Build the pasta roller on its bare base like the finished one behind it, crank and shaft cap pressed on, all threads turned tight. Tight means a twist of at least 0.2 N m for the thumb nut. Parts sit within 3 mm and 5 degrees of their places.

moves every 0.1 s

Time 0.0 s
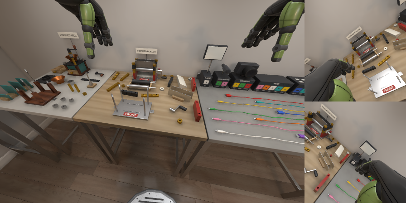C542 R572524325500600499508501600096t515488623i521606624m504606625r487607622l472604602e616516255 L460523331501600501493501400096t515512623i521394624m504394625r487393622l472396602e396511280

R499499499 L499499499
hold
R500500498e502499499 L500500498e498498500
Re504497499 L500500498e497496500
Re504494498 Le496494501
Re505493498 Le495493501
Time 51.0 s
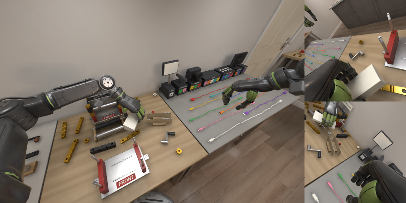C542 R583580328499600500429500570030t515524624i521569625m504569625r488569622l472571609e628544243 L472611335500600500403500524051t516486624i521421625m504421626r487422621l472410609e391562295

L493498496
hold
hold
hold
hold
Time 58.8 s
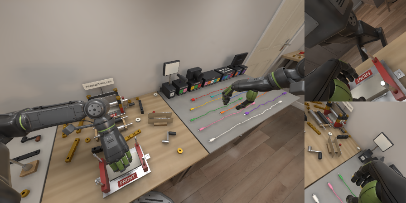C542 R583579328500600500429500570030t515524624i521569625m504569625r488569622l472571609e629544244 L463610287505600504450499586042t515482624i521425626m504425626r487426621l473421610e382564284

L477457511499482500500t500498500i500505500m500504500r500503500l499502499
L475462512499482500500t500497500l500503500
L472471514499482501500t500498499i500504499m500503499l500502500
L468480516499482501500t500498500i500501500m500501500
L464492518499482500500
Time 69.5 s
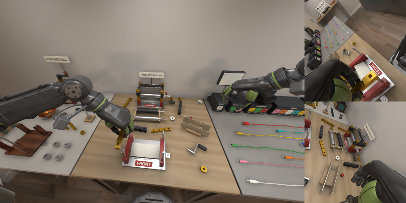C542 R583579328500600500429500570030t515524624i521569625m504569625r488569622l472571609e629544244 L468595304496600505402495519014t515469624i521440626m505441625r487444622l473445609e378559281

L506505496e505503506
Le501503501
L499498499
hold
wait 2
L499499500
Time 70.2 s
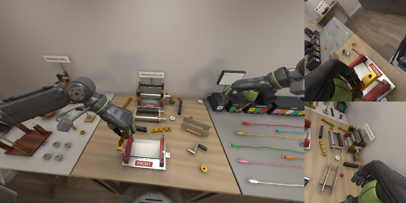C542 R583579328500600500429500570030t515524624i521569625m504569625r488569622l472571609e630544244 L470595303497600505402496520014t515469624i521440626m505441625r487444622l473445609e380560282

hold
hold
hold
L500499499t501483494r501505498
L501500499501499500500
L502502498
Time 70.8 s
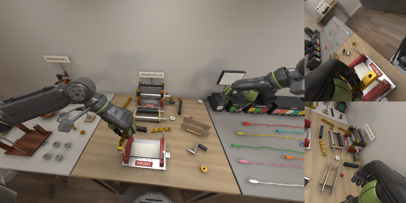C542 R583579328500600500429500570030t515524624i521569625m504569625r488569622l472571609e630544245 L470596304497600506402496519013t515469624i521440626m505441625r487444622l473445609e380560282

L501503498
L500504498
L500504499
L500503499
L500503499
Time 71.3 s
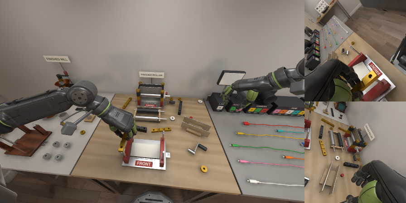C542 R583579328500600500429500570030t515524624i521569625m504569625r488569622l472571609e630544245 L470599304497600506402496519014t515469624i521441626m505441625r488444622l473445609e380561282

L500504498
L499504498
L499503499
L500503499
L500503499
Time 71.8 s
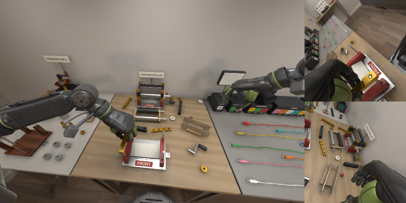C542 R583579328500600500429500570030t515524624i521569625m504569625r488569622l472571609e630544245 L470601303496600506402495519014t515469624i521441625m505441625r488444622l473445609e380562282

L500504499
L500503499
L499503499499500500500
L499502500
hold
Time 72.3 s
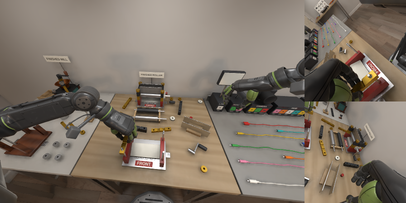C542 R583579328500600500429500570030t515524624i521569625m504569625r488569622l472571609e630544245 L470604304496600505402496519014t515469624i521441625m505441625r488444622l473445609e380563282

hold
hold
Re500495500 L499506499498499498500e498500496
L499514499497499497500
L499519500498500498500
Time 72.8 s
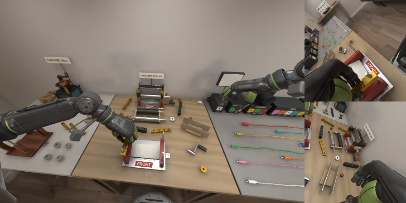C542 R583581328500600500429500570030t515524624i521569625m504569625r488569622l472571609e630544244 L470610304499600502402499519014t515469624i521441625m505441625r488444622l473445609e379565280

L499521499
L500516499
L500512498
L500507499t500483495r501506497
L499505499t500487497i499508498r501504498
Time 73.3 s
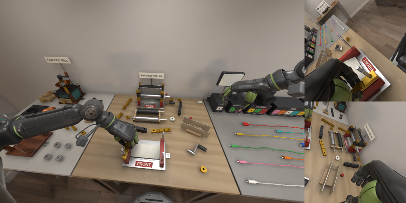C542 R583580328500600500429500570030t515524624i521569625m504569625r488569622l472571609e630544244 L470618304499600502402499519014t515470624i521441625m505441625r488444621l473445609e379569280

L499503499t500496499i500503499m500501500r500501499
Lt500501500i500499500m500499500r500498500l500499500
Lt500503500i500497500m500496500r500497500l500496500
Lt500504500i500495500m500494500r500495500l500494500
Lt500507500i500491500m500491500r500489500l500486500
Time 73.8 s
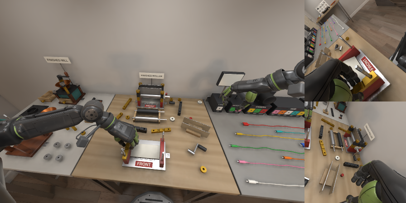C542 R583580328500600500429500570030t515524624i521569625m504569625r488569622l472571609e630544244 L470618304499600502402499519022t515473625i521437626m505437626r488440621l473440609e379569280

Lt500503500i500493500r500489500l499488500
Ll500492500
Li500499500l500496500
Lt500499500
hold
hold
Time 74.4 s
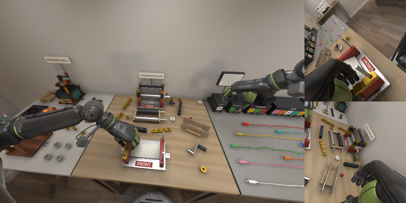C542 R583580328500600500429500570030t515524624i521569625m504569625r488569622l472571609e630544244 L470618304499600502402499519030t515475625i521431626m505431625r488430621l473429610e379569280

R490504499500502500500t500499500i500501500m500501500r500502500l500502500 L500487499500499500500
R480511500500504500500 L500473500500497500500
R470518501500507500500 L499460500500492500500
R462522502500509500500 L498453500500486500500
R458523501500509500500 L491452505500483500500e494478493
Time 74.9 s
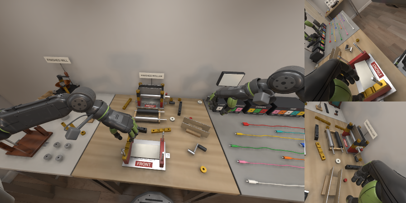C542 R569590329500600500437500578031t515524624i521570625m504570625r488571622l472573609e629544249 L469600304499600502400499503030t515475625i521431626m505431625r488430621l473429610e378563279

R457524501501509500500 L483456513500482500500e492479489
R457525502501509500500 L474468523500483499500e488486482
R457525502500510500500 L466479530500483499500
R456524502500510501500e479493538 L461485534500483500500
R457525502500510501500 L460489534499484500500
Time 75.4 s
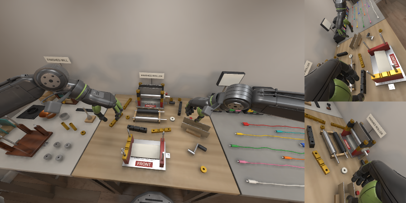C542 R545604331500600500452500588031t515524624i521570625m504570625r488571622l472573609e621540266 L453586319500600501405500470030t515475625i521431626m505431625r488430621l473429610e372556270

R458525502500510501500 L460489534500485500500
R458525502500510500500 L461489534501485500500
R459525502501510500500 L463489533501485500500
R459524502501510501500 L465490530500486501500
R461523501500510501500e461514534 L474492523500489501500
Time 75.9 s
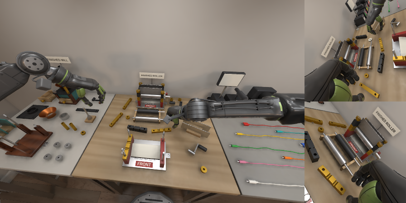C542 R522618332500600499469501595031t515523624i521570625m504570625r488571622l472573609e604546288 L432580337500600500416501445030t515475625i521431626m505431625r488430621l473429610e371555266

R465521501500509500500 L483494515501492501500
R473516501500507500500 L492496507
R482511500500504501500 L499497501500499500500
R492505499501502501500
hold
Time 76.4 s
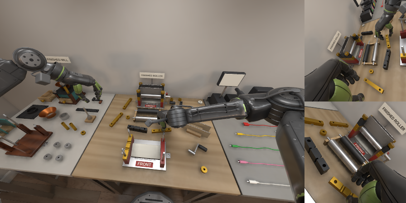C542 R511625332500600500478500597031t515523624i521570625m504570625r488571622l472573609e590552297 L429579340500600501419500441030t515475625i521431626m505431625r488430621l473429610e372555267

hold
hold
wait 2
R502499499
R503499499 L502499498
hold
